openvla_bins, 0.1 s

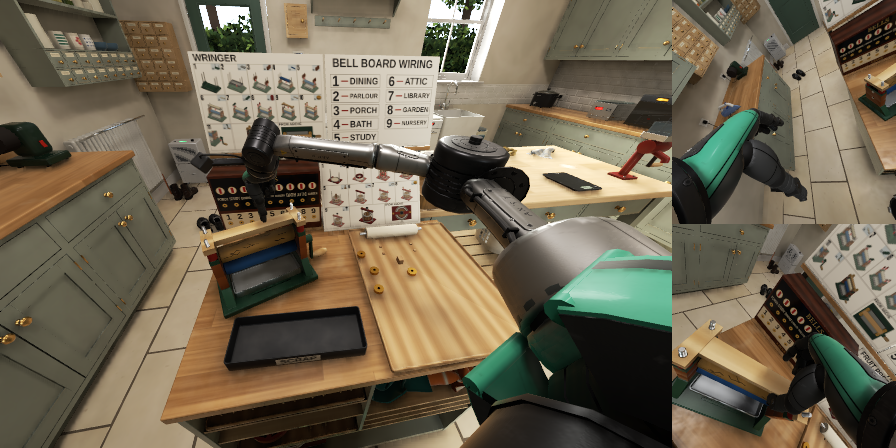R -196 -38 575, -2 80 60, -48 -53 70, 39, tips 16 10 124, 15 83 125, 6 43 74, -10 40 66, -22 39 59. L -494 -12 116, -1 81 59, 49 52 -70, 96, tips 15 12 123, 21 -106 124, 4 -106 125, -13 -107 122, -28 -104 102. Base. Head -29 35. Camera 572, 1 -81 -59

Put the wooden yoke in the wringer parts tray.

125 131 128 128 127 128 103 128 128 128 128 128 128 128 128 128 128 128 128 128 128 128 128 128 128 128 128 128 255 128 128 128 128 128 128 128 128 128 128 128 128 128 128 128 128 128 128 128 128
